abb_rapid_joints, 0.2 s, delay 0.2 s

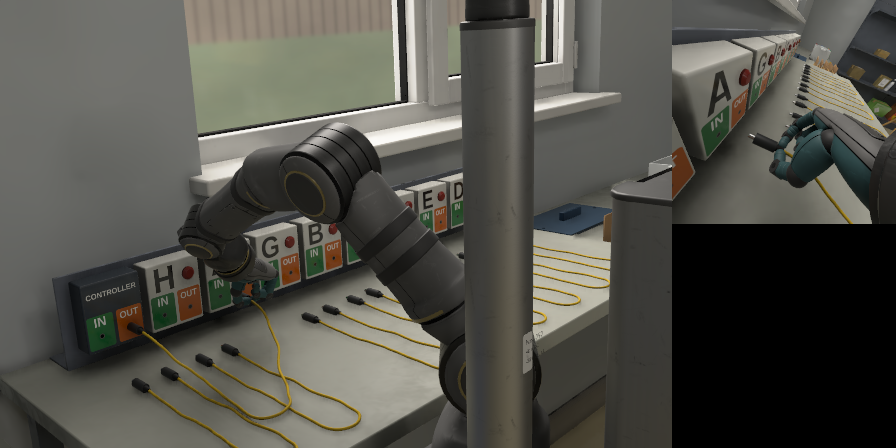R joints -37 33 -38 93 -29 52 130, 566 -66 56, 42 -8 -90, -16 -99 1, 0, tips 14 29 91, 17 44 92, 6 37 54. Torso joints 449. Base. Camera -376 628 487, 70 -67 -25, -70 -71 -6
MoveAbsJ [-36.7,32.8,-38.5,92.5,-29.3,51.9,129.6], vmax, fine, tool0;
g_MoveTo 0.0;
Set_thumb [14.4,29.4,90.8];
Set_index [16.8,43.9,92.0];
Set_middle [5.5,36.9,54.0];
Set_torso [448.5];
Set_base [0.0,0.0,0.0];

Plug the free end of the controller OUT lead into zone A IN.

MoveAbsJ [-33.2,38.1,-36.0,85.7,-26.5,52.4,126.8], vmax, fine, tool0;
Set_thumb [16.2,39.5,85.7];
Set_index [17.9,34.8,85.8];
Set_middle [5.5,37.9,52.7];
Set_base [0.1,0.0,0.0];
